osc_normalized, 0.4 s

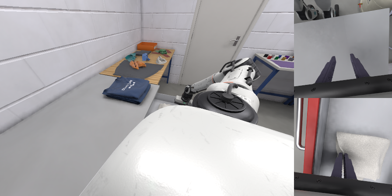R 144 -682 701, 16 3 -99, 97 19 17, 6. L 399 286 969, 0 0 -100, -14 99 0, 50. Base. Head -62 40. Camera 109 -74 1337, 36 -68 -64, -88 -47 0

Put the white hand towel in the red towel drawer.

[-0.026, -0.021, 0.132, -0.028, 0.173, -0.172, 0.53, 0.000, 0.000, 0.000, 0.000, 0.000, 0.000, 0.22, 0.000, 0.000, 0.000, 0.000, 0.000]
